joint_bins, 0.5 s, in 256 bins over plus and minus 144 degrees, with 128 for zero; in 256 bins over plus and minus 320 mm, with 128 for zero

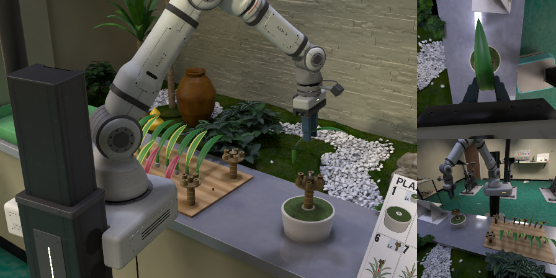R joints 39 31 100 -5 47 62, 480 -356 323, -1 -7 -100, -99 13 0, 29. Torso joints 484. Base. Camera -988 -831 999, 80 44 -41, 47 -88 -2

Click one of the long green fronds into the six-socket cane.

133 135 119 127 130 131 0 128 128 128 128
